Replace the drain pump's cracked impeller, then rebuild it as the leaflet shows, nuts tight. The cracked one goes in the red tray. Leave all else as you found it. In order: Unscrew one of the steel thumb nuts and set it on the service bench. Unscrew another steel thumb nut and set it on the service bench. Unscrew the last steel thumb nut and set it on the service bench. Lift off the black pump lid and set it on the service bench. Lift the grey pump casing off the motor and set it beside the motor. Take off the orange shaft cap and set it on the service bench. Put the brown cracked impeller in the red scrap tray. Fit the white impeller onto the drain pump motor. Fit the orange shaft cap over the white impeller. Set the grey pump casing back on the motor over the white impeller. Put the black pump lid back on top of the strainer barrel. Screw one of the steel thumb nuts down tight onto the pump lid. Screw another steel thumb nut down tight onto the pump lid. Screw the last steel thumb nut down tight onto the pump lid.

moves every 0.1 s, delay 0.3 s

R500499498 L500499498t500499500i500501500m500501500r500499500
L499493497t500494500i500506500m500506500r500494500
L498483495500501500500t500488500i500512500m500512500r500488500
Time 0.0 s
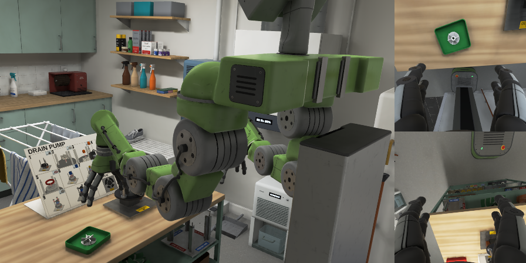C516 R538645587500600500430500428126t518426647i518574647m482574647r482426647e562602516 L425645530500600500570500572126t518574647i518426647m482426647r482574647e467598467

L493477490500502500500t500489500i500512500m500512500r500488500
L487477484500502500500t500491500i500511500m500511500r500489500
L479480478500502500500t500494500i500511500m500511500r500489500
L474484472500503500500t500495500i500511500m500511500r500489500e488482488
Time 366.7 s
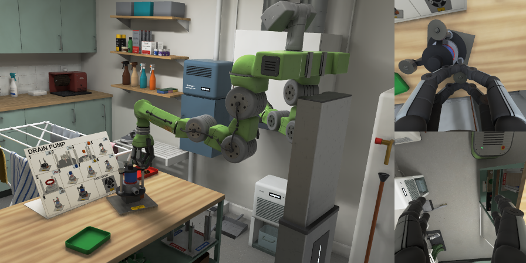C516 R577645724500600500430500428126t518426647i518574647m482574647r482426647e601601653 L444653624500600500586500552000t519506645i518494645m482499644r482505646e506594578

Lt499495498i500510496m500506497r500491495
hold
Lm500507497r500490496
hold
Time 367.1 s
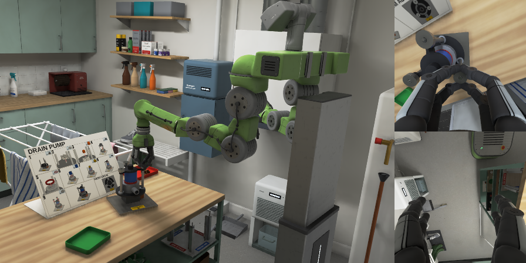C516 R577645724500600500430500428126t518426647i518574647m482574647r482426647e601601653 L444652624500600500591500542000t519506646i518494646m482498644r482505645e507593578

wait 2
L501499500t500494497i500511495r500490495
hold
Li500512495m500508496r500490495
L501499499i500511495
Lt499496498i500509496m500506497r500492496
L501498499500501500500t499501499i500502498m500498499r500499498
Re499499501 L501498499500489500500t499507501i500494500m500490501r500507500e498506502
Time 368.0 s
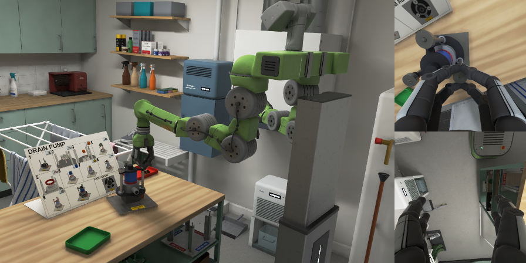C516 R577645724500600500430500428126t518426647i518574647m482574647r482426647e601601653 L445652624500600500591500542000t519506645i518494646m482498645r482505646e507593578

L501498499500468500500t500509501i500492501m500487502r500511501
L501498499500454500500t500508502i500491502m500487503r500511502
L501499499500449500500i500493501
L501500499500448500500t500501500i500497500m500498500r500502500
L501500499500447500500i500500499
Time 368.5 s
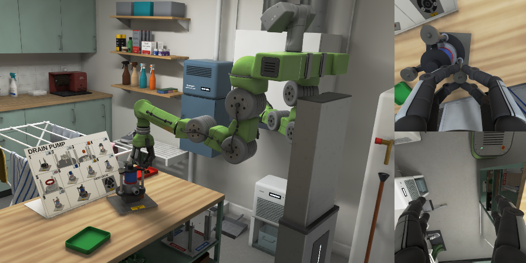C516 R577645724500600500430500428126t518426647i518574647m482574647r482426647e601601653 L445652624500600500567500574011t519514646i518487647m482487646r482513646e506597578

L501500499499448500500i500501500
L501500499500448500500
L500500499500448500500
L500500498500448500500
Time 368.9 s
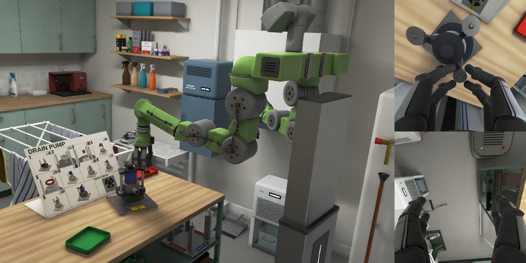C516 R577645724500600500430500428126t518426647i518574647m482574647r482426647e601601653 L445652624500600500505500600015t519515646i518484646m482485646r482515646e506601578

L501499499500448500500
L501499499500448500500
L500499499500448500500e498504502
L500499499500448500500
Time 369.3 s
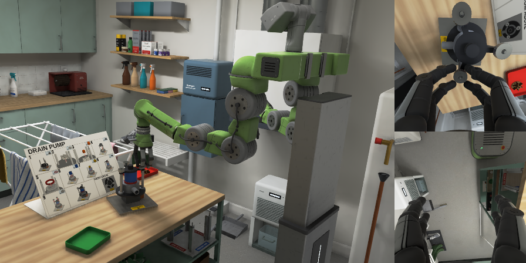C516 R577645724500600500430500428126t518426647i518574647m482574647r482426647e601601653 L445652624500600500426500568015t519515646i518485647m482485646r482515646e505606579

L501500499500448500500
L501500499500448500500
L501499499500448500500
L501499499500448500500
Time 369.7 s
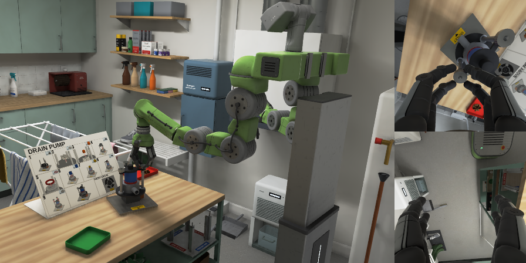C516 R577645724500600500430500428126t518426647i518574647m482574647r482426647e601601653 L445652624500600500400500496015t519515646i518485647m482485646r482515646e505608579

L501499499500448500500
L500500499500448500500e498501501
L500499499500448500500e499497500
L501499498500448500500
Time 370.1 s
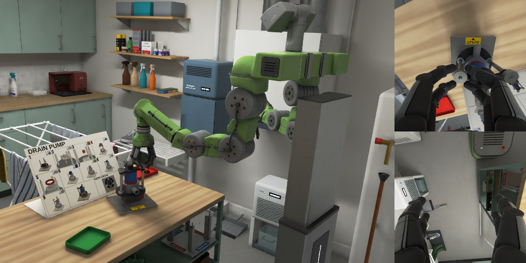C516 R577645724500600500430500428126t518426647i518574647m482574647r482426647e601601653 L445652624500600500432500427015t519515646i518485647m482485646r482515646e504613580

L501500499501448500500e498502501
Re499500501 L500500499500448500500e499498500
L501500499500448500500e498499501
L501499499500448500500e498501501
